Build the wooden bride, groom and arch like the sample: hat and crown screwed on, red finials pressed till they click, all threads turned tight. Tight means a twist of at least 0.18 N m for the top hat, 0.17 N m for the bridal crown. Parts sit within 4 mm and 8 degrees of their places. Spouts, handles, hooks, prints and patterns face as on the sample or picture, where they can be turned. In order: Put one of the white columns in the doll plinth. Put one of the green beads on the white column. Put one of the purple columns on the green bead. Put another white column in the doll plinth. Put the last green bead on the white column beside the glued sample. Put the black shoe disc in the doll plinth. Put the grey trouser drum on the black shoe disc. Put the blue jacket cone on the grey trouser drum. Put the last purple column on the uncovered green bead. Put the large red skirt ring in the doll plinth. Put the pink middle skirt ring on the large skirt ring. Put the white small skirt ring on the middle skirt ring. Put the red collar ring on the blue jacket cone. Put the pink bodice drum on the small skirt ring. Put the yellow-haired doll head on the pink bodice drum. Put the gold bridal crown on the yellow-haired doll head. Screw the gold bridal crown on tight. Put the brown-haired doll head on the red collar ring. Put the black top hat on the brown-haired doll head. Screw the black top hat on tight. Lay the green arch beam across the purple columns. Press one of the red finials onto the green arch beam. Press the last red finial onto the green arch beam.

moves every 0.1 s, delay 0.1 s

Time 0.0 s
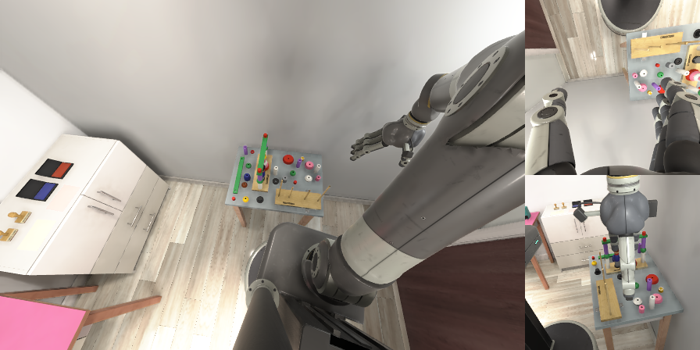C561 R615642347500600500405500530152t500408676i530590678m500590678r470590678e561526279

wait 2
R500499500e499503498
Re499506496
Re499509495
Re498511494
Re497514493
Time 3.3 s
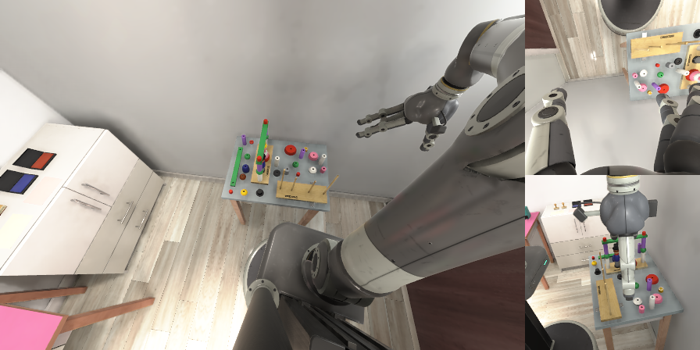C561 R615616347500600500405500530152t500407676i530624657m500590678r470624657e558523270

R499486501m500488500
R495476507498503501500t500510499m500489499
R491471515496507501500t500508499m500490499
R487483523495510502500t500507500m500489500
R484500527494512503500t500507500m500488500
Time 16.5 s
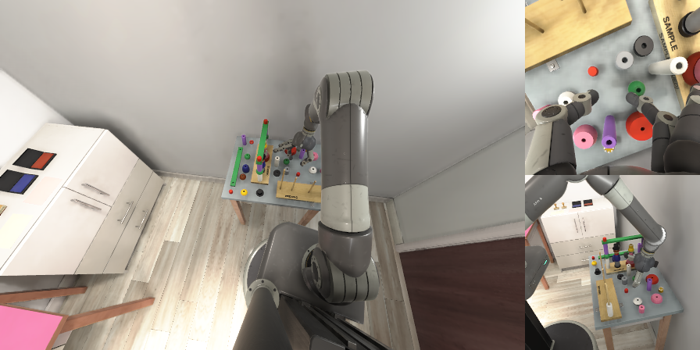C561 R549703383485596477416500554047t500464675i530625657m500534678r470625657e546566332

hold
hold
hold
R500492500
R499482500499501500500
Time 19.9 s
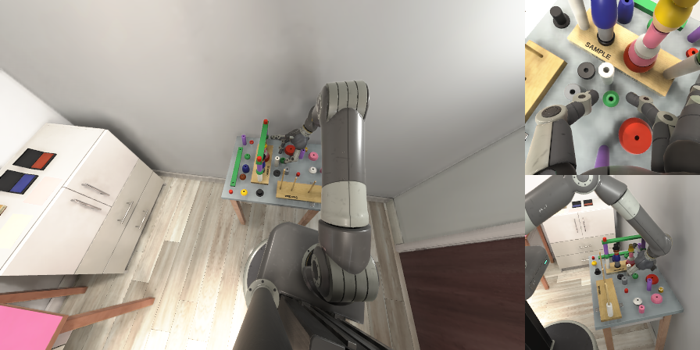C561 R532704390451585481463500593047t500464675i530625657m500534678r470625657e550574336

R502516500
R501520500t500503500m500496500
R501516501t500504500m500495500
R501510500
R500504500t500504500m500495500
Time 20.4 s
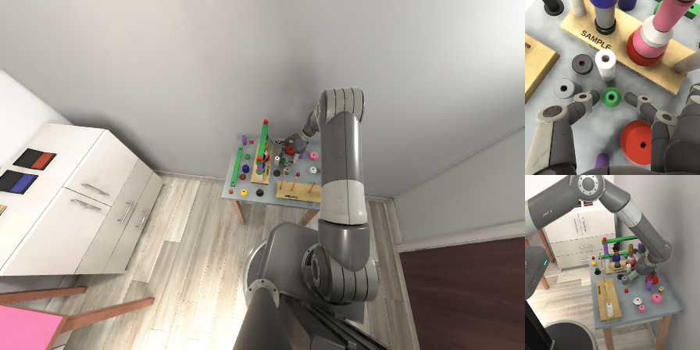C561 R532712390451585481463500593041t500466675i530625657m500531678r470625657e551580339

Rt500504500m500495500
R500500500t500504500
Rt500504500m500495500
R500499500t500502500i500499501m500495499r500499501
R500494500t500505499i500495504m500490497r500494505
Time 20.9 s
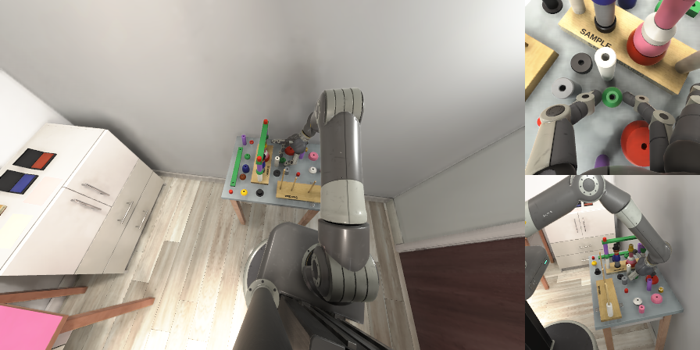C561 R532713390451585481463500593033t500470676i530625657m500527678r470625657e551580339

R501487499t500508498i500493506m500485495r500493506
R504475496500501500500t500509497i500493506m500486495r500492506
R508466491t500511497i500492506m500485495r500492506
R517463482500503500500i500492506r500492506e504466482
R525464474499505500500i500492506r500492505e507464478
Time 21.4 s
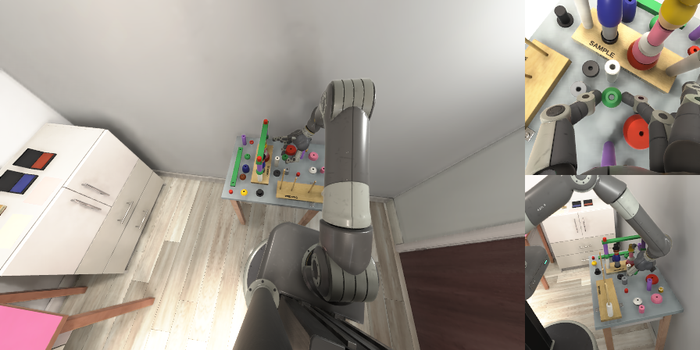C561 R535701387451585482465499594031t500470676i530615665m500525678r470615664e552572335

R528464471499505500500i500492505r500492505e510465475
R529465470499504500500i500492505r500492505e511466473
R528465469499504501500r500492505e511468472
R528465470499505501500i500493504r500492505
R528465470499505500500r500491504
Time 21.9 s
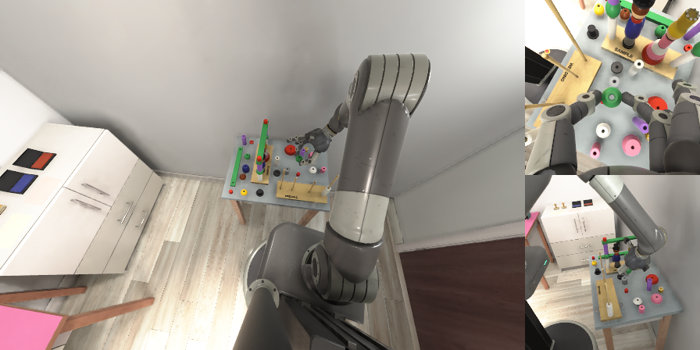C561 R551681371449585487475499597031t500470676i530605672m500525678r470603672e557551321

R528465470499504500500
R528465470499504500500i500497501r500495502
R529464470499505500500
R529464469499505500500i500497501
R528466469499504501500i500496502
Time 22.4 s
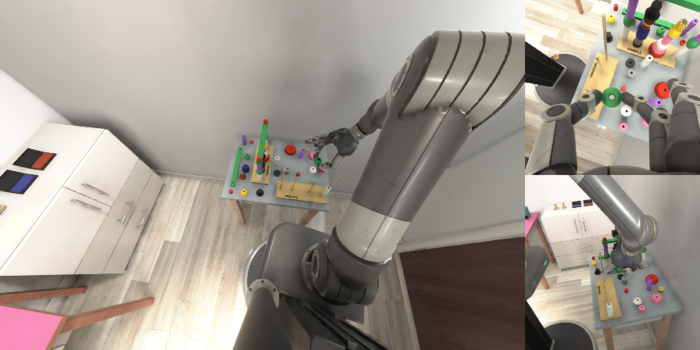C561 R566661355448585493485499599031t500470676i530599675m500525678r470595676e561536302

R529468469499504501500
R530474470499505500500
R526493473498504500500
R520512480499503500500
R511519490
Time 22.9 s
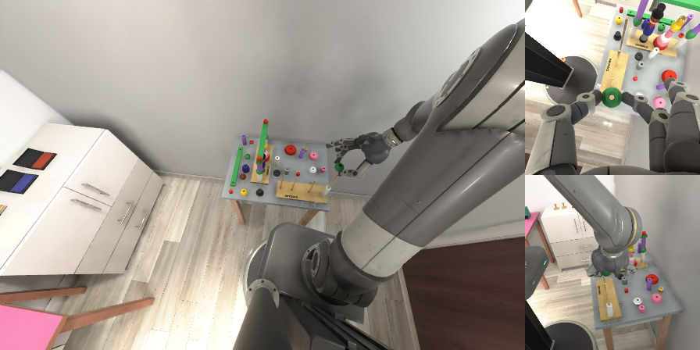C561 R581650340447585497493499600031t500470676i530595677m500525678r470595676e564529287

R504514496499500500500
R500507499
hold
R500500500
hold
hold
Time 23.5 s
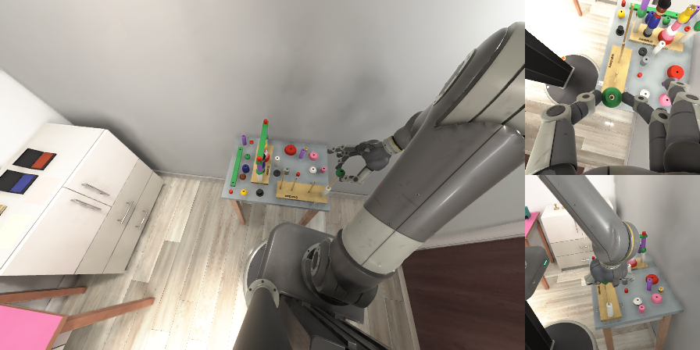C561 R583655337447585497494500600031t500470676i530595677m500525678r470595676e566530289

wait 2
R500503500500500501500
R501506501e501504509
R501508501500500501500
R500509500
R500514499
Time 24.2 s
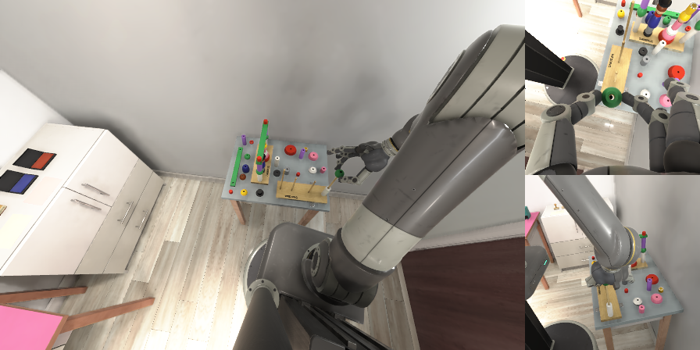C561 R583658338446584497494500600031t500470676i530595677m500525678r470595676e566532292

R500521500
R500529500
R500534500
R500536500500501499500
R500536500
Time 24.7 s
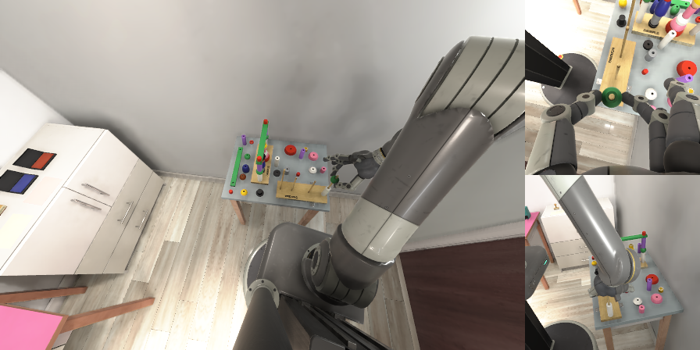C561 R583673338446584496494500600031t500470676i530595677m500525678r470595676e570537300

R500533500
R500528500501500499500t500508498m500489497
R501519500t500503499m500496499e502511512
R500512500t500499500m500501500e500507508
R500506500500500499500t500498500m500502500
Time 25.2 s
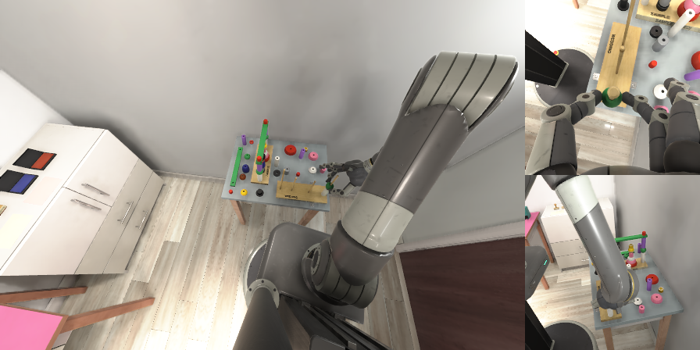C561 R583688338446584497495500600032t500470676i530595677m500526678r470595676e575546310

Rt500497500m500503500
Rt500496500m500504500
Rt500495500i500515492m500505500r500514493
Rt500497500i500522487r500517491
R500498500t500500501i500528481m500499500r500528482
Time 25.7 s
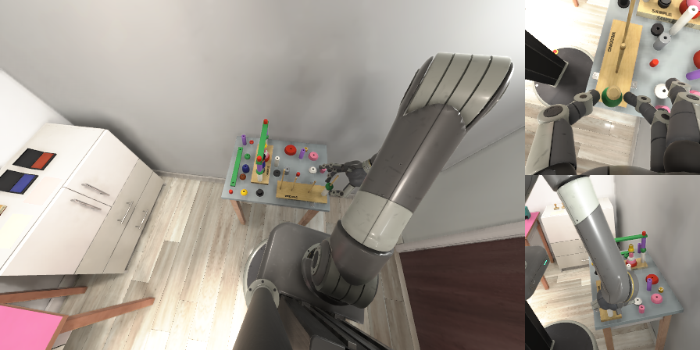C561 R583689338447585497494500600042t500465676i530601674m500531678r470601673e575547311

R499492500t500504500i500517487m500493499r500519487
R498483499500499500500t500503500i500510491m500497500r500513490
R490472497500497498500t500504499i500503497m500496499r500504497
R479464496500494497500t500502500i500502498m500502501r500502498
R464467496501489495500m500502500
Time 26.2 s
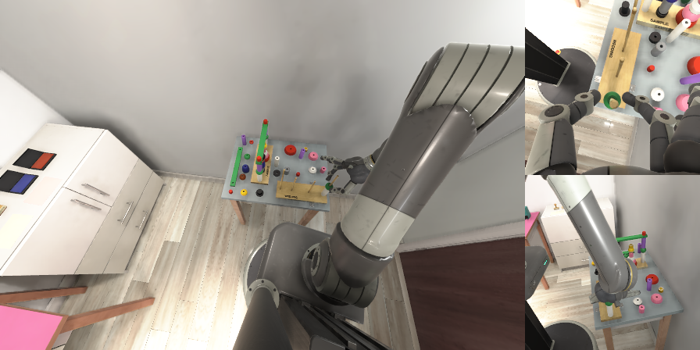C561 R580679337449586496491500600036t500468676i530623657m500527678r470623658e571541306

R454474497501486493500
R450476500501485492500i500501500m500501500
R450476503502484492500
R451477508502484493500
R452477512502485493500
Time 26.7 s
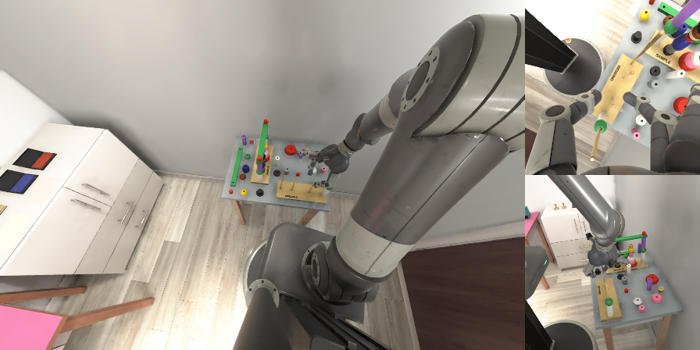C561 R555665336464592487465500594037t500469676i530625656m500529678r470625657e554528287

R453479517503485493500
R453482520504485494500
R454486525505485494500
R454490529505485494500
R456495532505485494500e479507516
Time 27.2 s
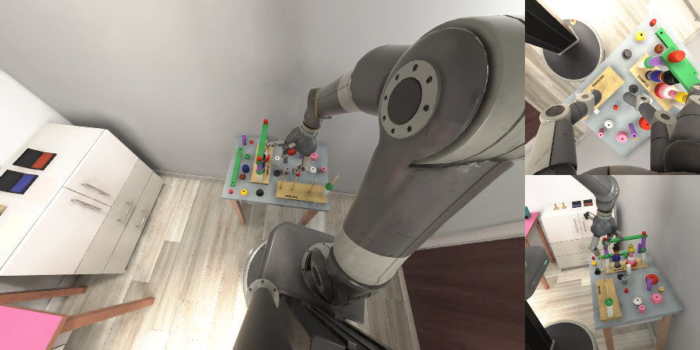C561 R529655348482597486439500579037t500469676i530625657m500529678r470625657e544525280

R458500535505485495500e477510520
R460502537506486496500
R463502538506487496500
R465502540506488496500
R466502542506488497500
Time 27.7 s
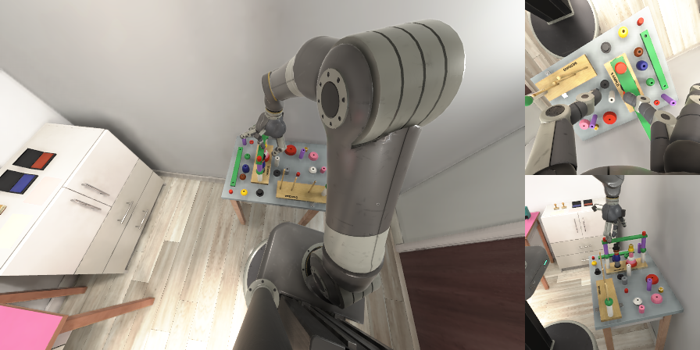C561 R506655368495600492420501560037t500469676i530625657m500529678r470625657e532531292

R468502543506488497500
R470503544506489497500
R472504544506489498500
R474506545506489499500
R477516543506490499500
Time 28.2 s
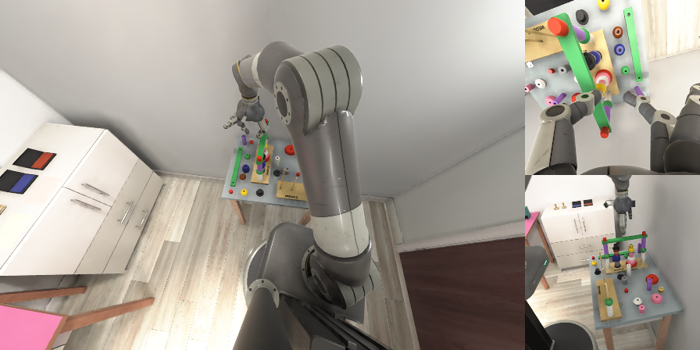C561 R489657392501600501409501540037t500469676i530625657m500529678r470625657e521544306

R479527539506492499500
R481535536505493499500
R484538535505493499500
R487541533505493500500e486539522
R488542529504494500500
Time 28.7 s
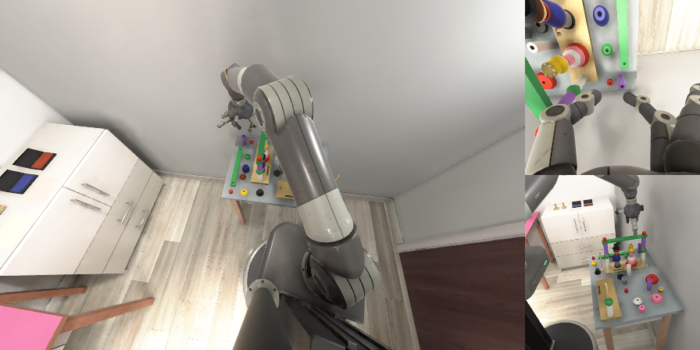C561 R477673413503600509403501526037t500469676i530625657m500529678r470625657e512563321

R491539523503496500500
R496535516503498500500
R500525509502498501500
R501516503501499501500
R502507501
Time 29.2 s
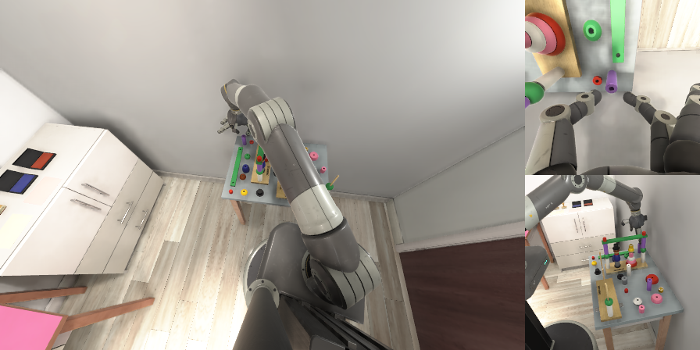C561 R473691422503599513402500520037t500469676i530625657m500529678r470625657e507582330

hold
R501500500
hold
hold
R501504500
R501509500
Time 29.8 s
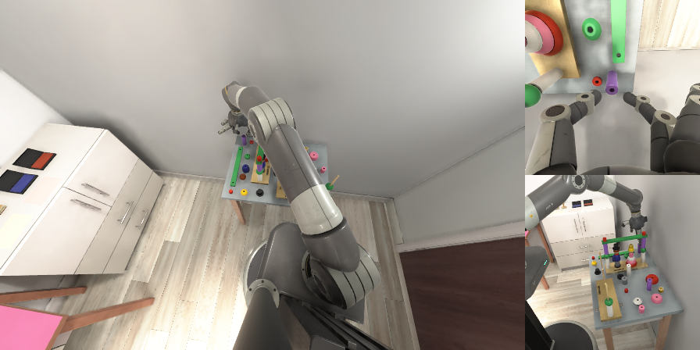C561 R473693422503599513402500520037t500469676i530625657m500529678r470625657e508583330

R500515500
R500518500t500505500m500496500
R500514500m500495500
R500508500t500505500m500495500
R500504500t500505500m500495500
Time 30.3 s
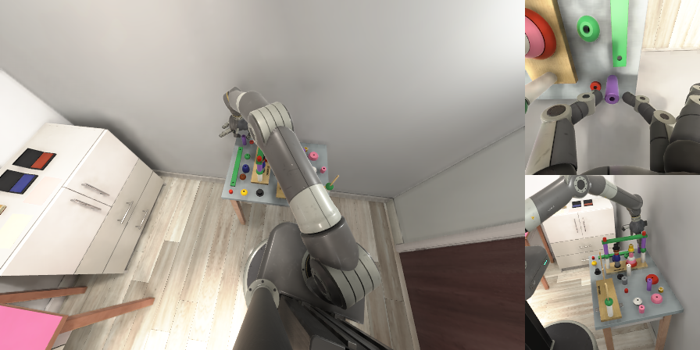C561 R473700422503599513402500520032t500471676i530625657m500527678r470625657e507587332

Rt500505500m500495500
Rt500505500m500495500
R501499500t500505500m500495500
Rt500503499m500495498r500499501
Rt500506497i500496503m500489495r500495505
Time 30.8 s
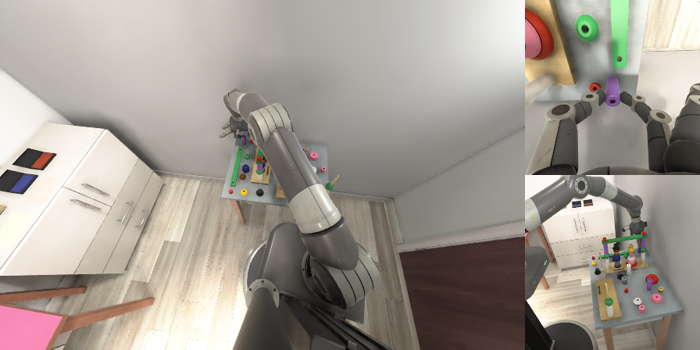C561 R473701422503599513402500520022t500477676i530625657m500522679r470625657e507588332

R500496500t500510496i500492507m500482493r500493506
R500490500t500511495r500493506
R500480500t500512496i500492506r500490508
R500468499i500492506r500493505
R502458498500501500500t500511496i500492506r500494504
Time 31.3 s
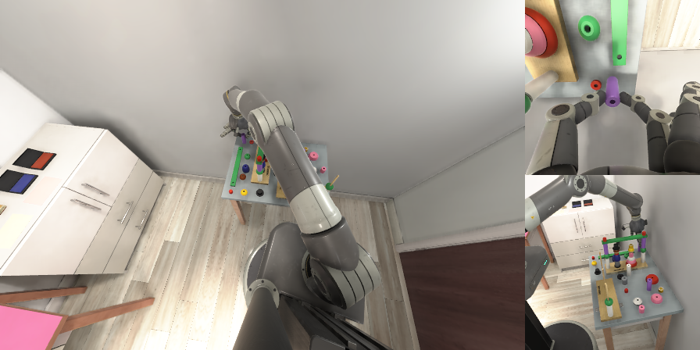C561 R473696422503599514402500520019t500478675i530617664m500520678r470615665e507585331

R505451496500503500500i500492505
R511449491500505500500i500493505m500483493r500496502
R517451486500507500500i500496502r500495503
R521452483499509500500i500496502r500494503
R522453483499510499500i500499500r500494503
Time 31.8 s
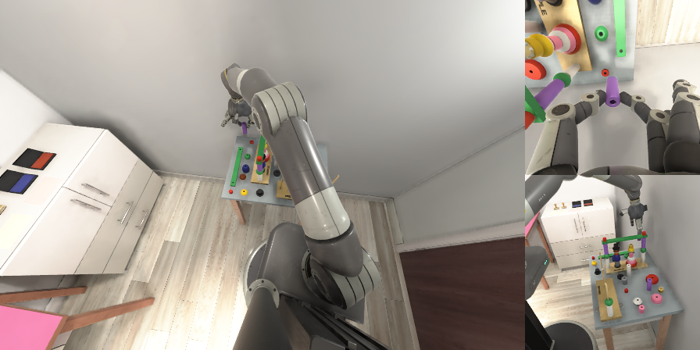C561 R478670419503599514404499527019t500478675i530607671m500520678r470606671e511566323

R523454483499510499500i500496502
R525457480499511500500i500495502r500495502
R531464477499513500500r500495502
R536476472499516499500i500495502r500495502e510471472
R540486468499518499500i500495502r500496502e510473471
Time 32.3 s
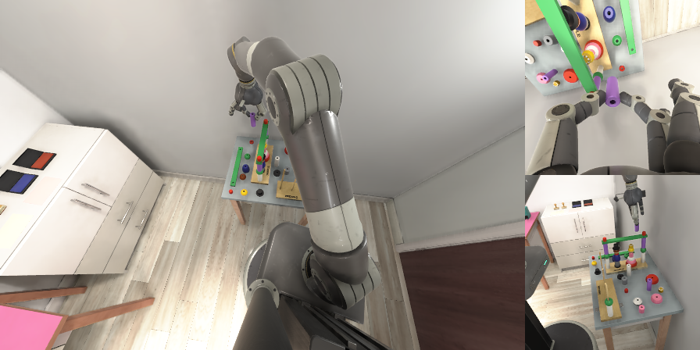C561 R494645406506599513413499549019t500478675i530599674m500520678r470598675e520544306

R541491466499518500500e513476472
R543492467499518500500
R543492467499519500500
R543493467499519499500
R543493466499518499500
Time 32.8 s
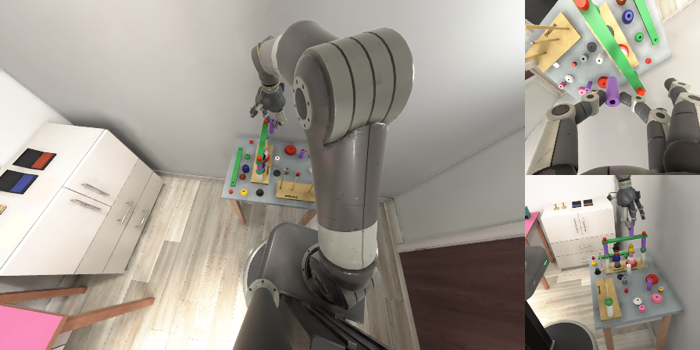C561 R515640390509599510432499574019t500478675i530595676m500520678r470594676e527533293

R542492466499518499500
R542492467499519499500
R543493467499519500500
R543493467499518500500
R543492467499518499500
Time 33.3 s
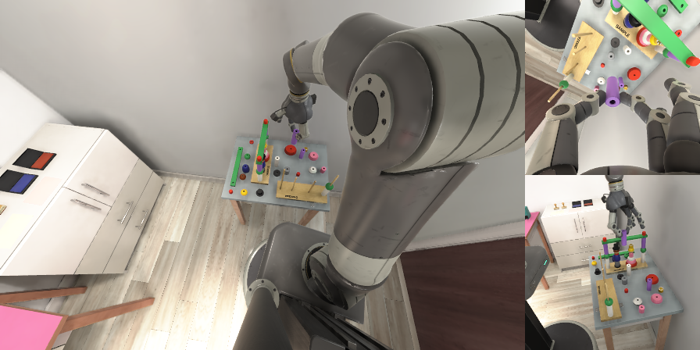C561 R538636371512599506462499593019t500478675i530595676m500520678r470594677e537525278

R542492467499518499500
R542492467499518500500
R543492467499519500500
R543492468499519499500
R543492468499518499500
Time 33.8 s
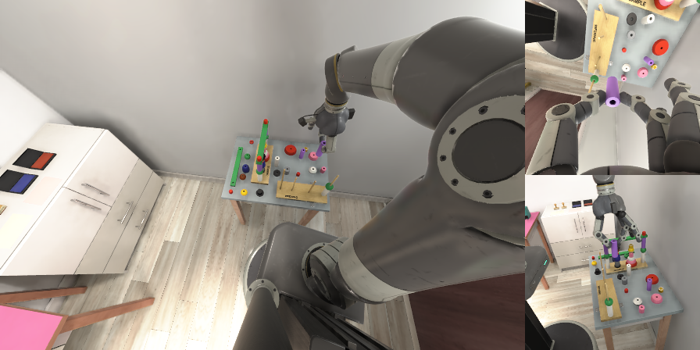C561 R562632352513599501497499600019t500478675i530595676m500520678r470594677e548521262

R539497471499516499500
R531506475499514500500
R521513484499509499500
R510513493499504499500
R504510498
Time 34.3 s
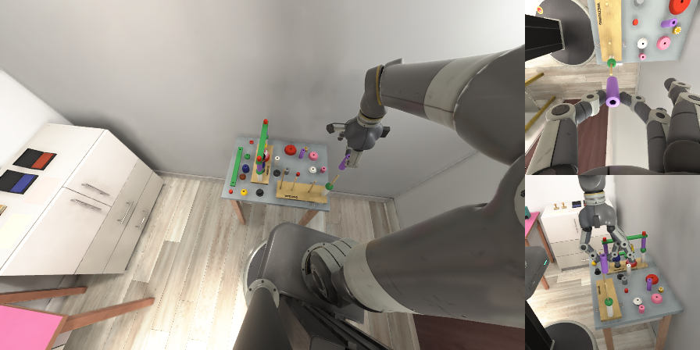C561 R581634338513599497524500597019t500478675i530595676m500520678r470594677e553520254

hold
hold
hold
hold
hold
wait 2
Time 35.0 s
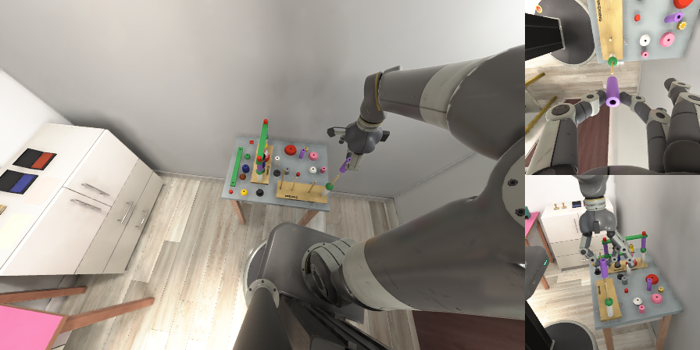C561 R582635338514599496525500597019t500478675i530595676m500520678r470594677e553520255

R499508499501501500500
R499516499502501499500
R499519499
R500518499501500500500
R500515499
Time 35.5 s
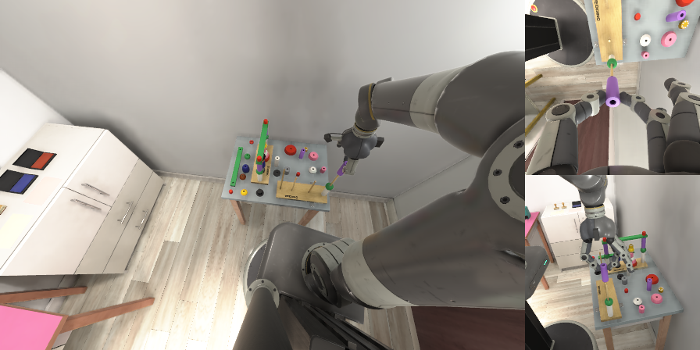C561 R581642337514599498526498597019t500478675i530595676m500520678r470594677e552520257

R500512500
R500512500
R500516500
R500526500
R500535500
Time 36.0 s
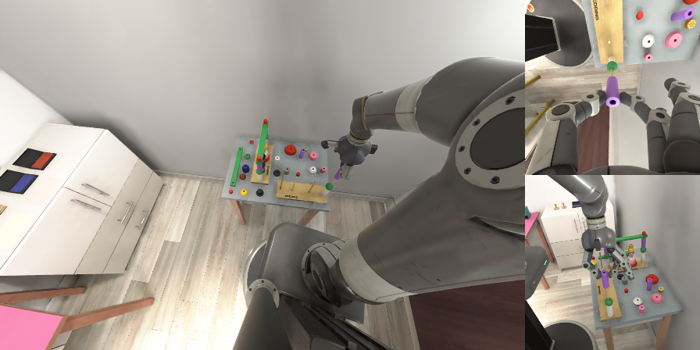C561 R581651337514599498526498597019t500478675i530595676m500520678r470594677e550521263

R500538500e488507532
R500534500t500508497m500487495e488508531
R500524500t500503499m500495499
R500515500t500499500m500501500
R500507499t500498500m500502500
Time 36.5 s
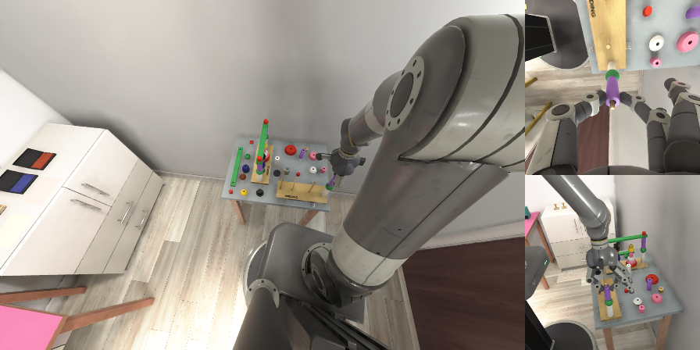C561 R581668337514599498526498597020t500477675i530595676m500521678r470594677e545525279

Rt500497500m500503500
Rt500496500m500504500
Rt500494500i500514493m500505500r500515492
Ri500517491r500520489
Ri500517490r500524485
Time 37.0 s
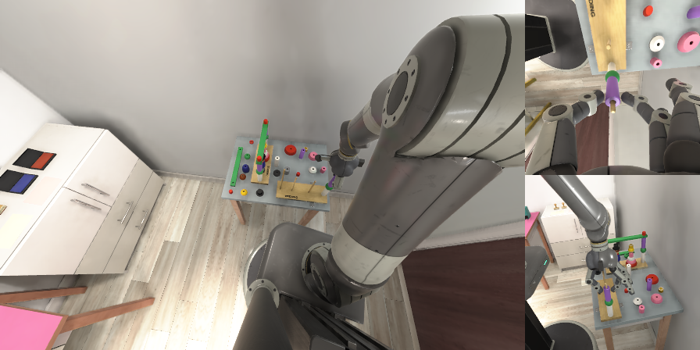C561 R581669337514599498526498597031t500472676i530601673m500526678r470601674e545525280

R500499500t500497500i500516489m500502500r500516489
R500492500i500514490r500511491
R499482501t500499500i500510492r500506494
R495470505501499502500i500505496r500504496
R489463510501498504500i500503498
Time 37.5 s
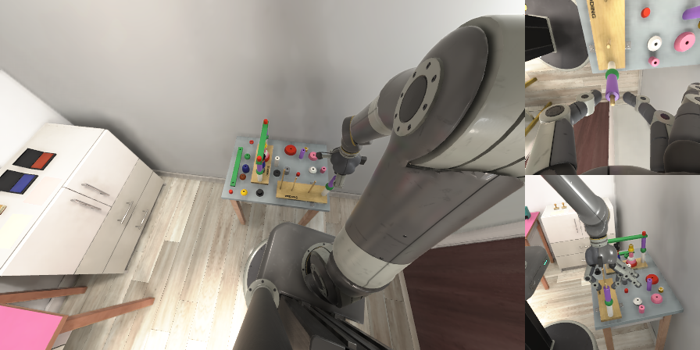C561 R581664337514599499526498597036t500469676i530622660m500529678r470622659e545524276

R477473519501497508500
R466490527502495512500
R463509531502495513500i500501499
R464521531502495513500
R464527530502495514500
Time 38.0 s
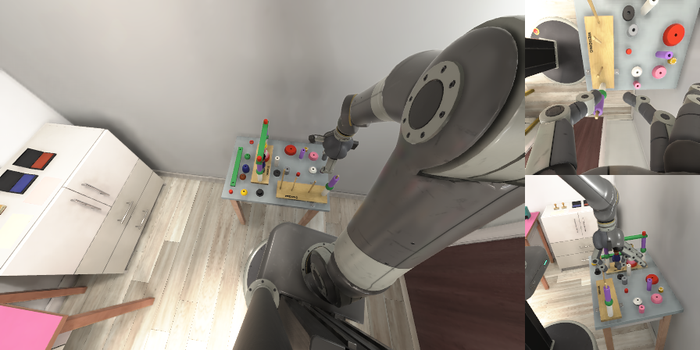C561 R565657350496600502519499598036t500469676i530624658m500529678r470624657e546523274

R464528530502495514500
R465527530502495514500
R465527530502495514500
R464528530502496514500
R464528530502496513500e504526540
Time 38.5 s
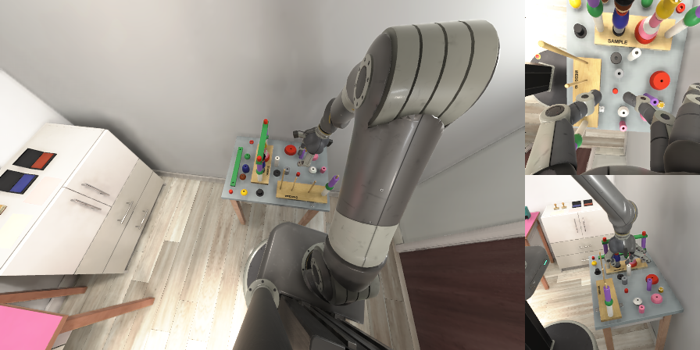C561 R544672367471596502509500600036t500469676i530623658m500529678r470624657e545533297

R465528530502496513500e505529540
R465528529501496514500e508531538
R471526525501496512500
R477524520501497509500
R486519511501499506500
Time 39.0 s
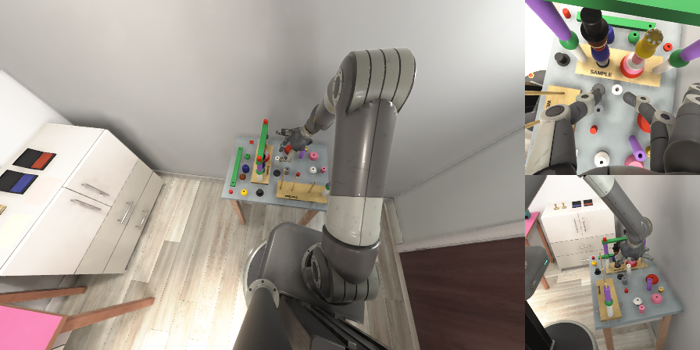C561 R526686381450587499500501600036t500469676i530623658m500529678r470624657e547549318

R495515504
R500508501
R500503500
hold
hold
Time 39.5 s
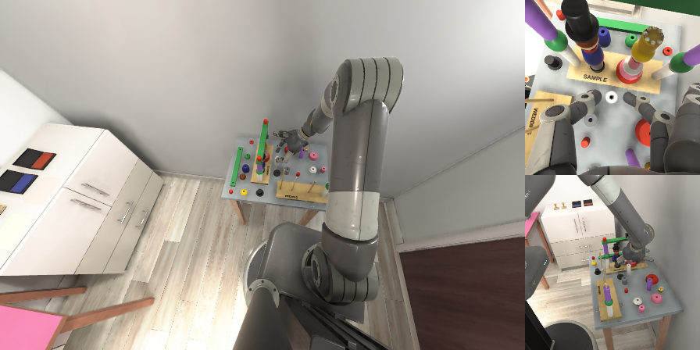C561 R523691383447585500500500600036t500469676i530623658m500529678r470624657e549555324

hold
R500504500
R499509500
R499514500
R500516500t500504500m500496500
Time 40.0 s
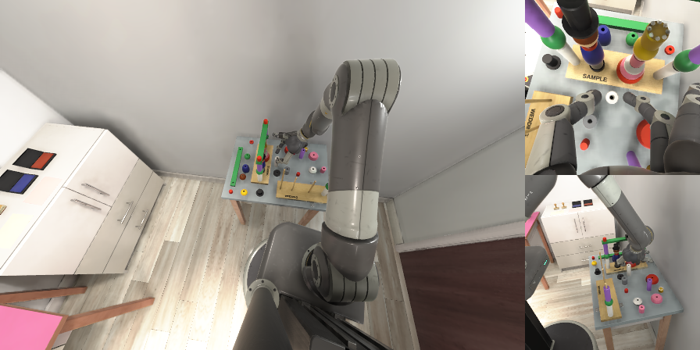C561 R523694383447585500500500600036t500469676i530623658m500529678r470624657e549556325

R500513500t500505500m500495500
R500509500m500495500
Rt500505500m500495500
Rt500504500m500495500
Rt500504500m500495500
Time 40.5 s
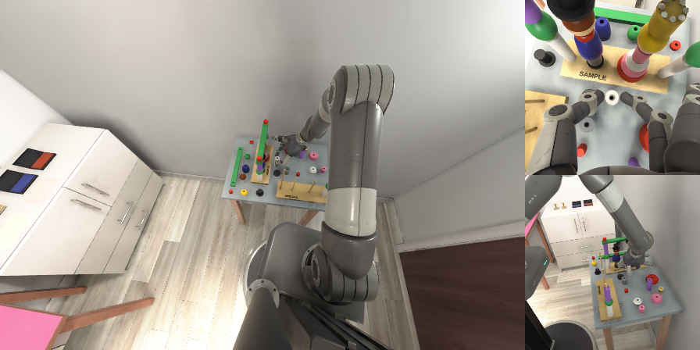C561 R523699383447585500500500600025t500474676i530623658m500523678r470624657e550560328

Rt500504500m500495500
Rt500502499i500501499m500495498r500500501
R500495500t500506498i500498502m500489496r500496504
R500488499t500510496i500494505m500483493r500493506
R501478496t500511496i500491507r500493506
R501470492500499500500t500512496i500490507m500483493r500492506
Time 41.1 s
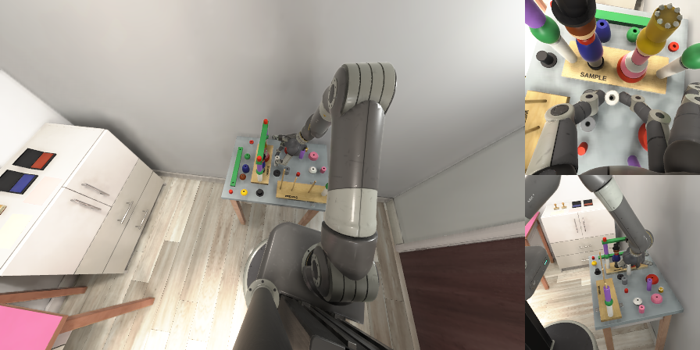C561 R523697383447585500500500600020t500476676i530621661m500520678r470621660e550558326

R501463485i500493505r500492506
R502458481500499500500r500492506
R502455478i500501499r500492505e496469466
R502455478r500492505e495471465
R502455478499498501500i500502498r500492505
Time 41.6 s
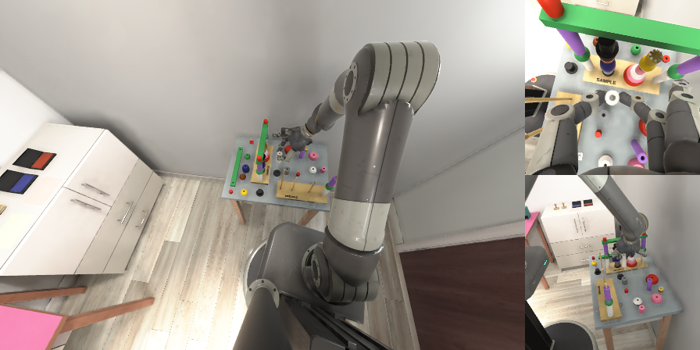C561 R524676375447585500499499600019t500477675i530606672m500520678r470610668e549542311

R502455478r500492505
R502455478499499500500
R501456478499499500500
R501456478499498500500
R503457478
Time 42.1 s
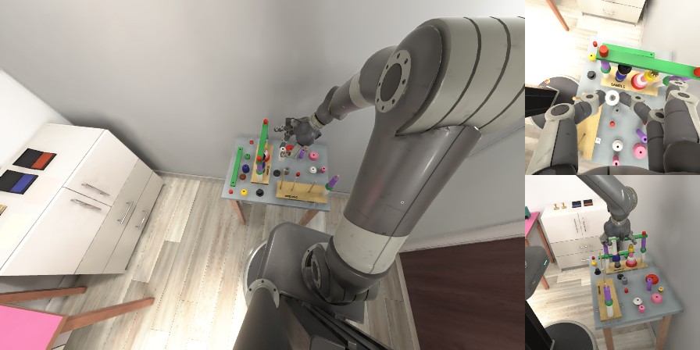C561 R525651363447585499498499600019t500477675i530602674m500520678r470600675e549528289

R503464472
R503476467499498500500
R503496471
R502514479
R501518489499499501500
